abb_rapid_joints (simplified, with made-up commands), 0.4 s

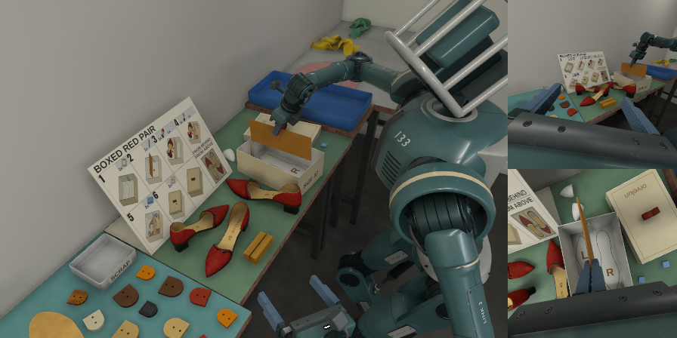R joints 72 58 -70 121 -119 96 82, 460 -264 178, 36 -16 -92, -40 -92 0, 2. L joints -29 30 60 120 126 -78 107, 305 380 264, 68 -73 -7, -72 -64 -24, 110. Torso joints 379. Base. Camera 251 803 924, 20 -74 -64, -97 -24 -3
T_ROB_R: MoveAbsJ [71.9,57.6,-69.7,120.8,-118.9,96.5,81.7], v10, fine, tool0;
T_ROB_R: g_MoveTo 1.6;
T_ROB_L: MoveAbsJ [-29.1,30.0,59.6,120.2,126.0,-78.4,107.2], v10, fine, tool0;
T_ROB_L: g_MoveTo 110.0;
Set_torso [379.0];
Set_base [0.0,0.0,0.0];

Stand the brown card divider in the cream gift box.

T_ROB_R: MoveAbsJ [68.9,58.0,-72.1,123.5,-126.6,94.1,84.6], v60, fine, tool0;
T_ROB_R: g_MoveTo 3.6;
Set_base [-0.2,-0.2,0.0];
